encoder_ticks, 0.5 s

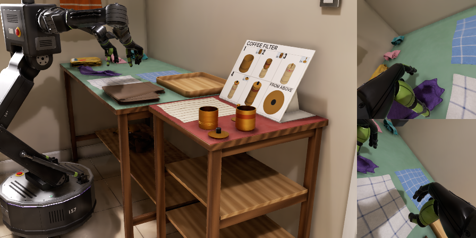R joints 107 69 -123 123 47 -46 64, 468 -258 889, 8 2 -100, 98 19 8, 38, tips 15 20 125, 24 73 125, 6 74 125, -10 41 66, -21 39 59. L joints 88 9 -104 92 53 -91 114, 513 6 857, 1 1 -100, -89 -46 -1, 96, tips 15 12 123, 24 -106 124, 7 -106 126, -10 -40 66, -21 -39 60. Torso joints 380. Base. Camera -856 -1863 1243, 69 66 -31, 69 -72 -1
3264,2828,652,3450,2586,1525,2771,38,15,20,125,24,73,125,6,74,125,-10,41,66,-21,39,59,3054,2156,867,3096,2651,1015,3350,96,15,12,123,24,-106,124,7,-106,126,-10,-40,66,-21,-39,60,380,0,0,2048

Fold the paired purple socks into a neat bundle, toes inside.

3263,2843,655,3446,2594,1526,2752,39,15,20,125,24,73,125,6,74,125,-10,41,66,-21,39,59,3049,2132,871,3072,2654,1003,3365,96,15,12,124,24,-106,124,7,-106,126,-10,-40,66,-21,-39,60,381,0,0,2048
